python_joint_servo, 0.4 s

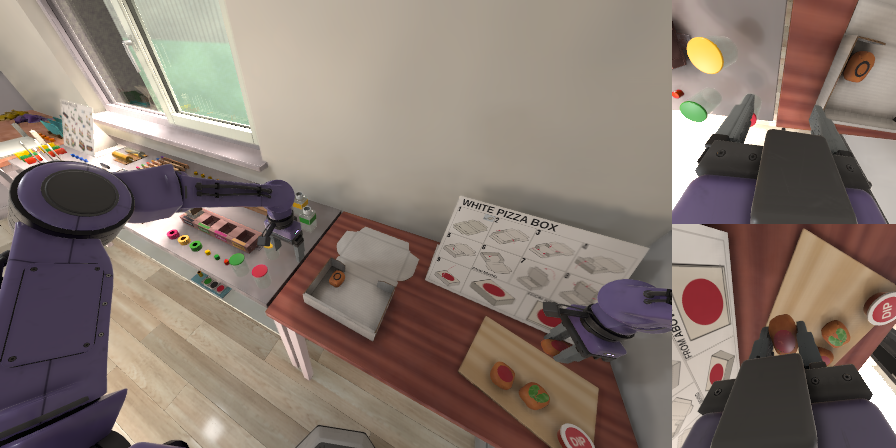R joints 156 40 -26 108 -25 -42 93, 391 -500 80, 0 1 -100, -100 7 0, 36. L joints 125 23 32 85 -28 -69 27, 571 210 132, 0 0 -100, -39 -92 0, 80. Torso joints 784. Base. Camera 133 8 666, 73 9 -68, 12 -99 0
right.servo_j([2.726, 0.694, -0.445, 1.890, -0.443, -0.737, 1.629])
right.gripper.move(0.036)
left.servo_j([2.189, 0.409, 0.554, 1.477, -0.485, -1.203, 0.471])
left.gripper.move(0.080)
torso.move(0.784)
base.move(0.000, 0.000, 0.000)

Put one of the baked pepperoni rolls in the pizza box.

right.servo_j([2.656, 0.537, -0.228, 2.046, -0.495, -0.661, 1.692])
right.gripper.move(0.035)
left.servo_j([2.187, 0.409, 0.554, 1.477, -0.486, -1.201, 0.471])
torso.move(0.785)
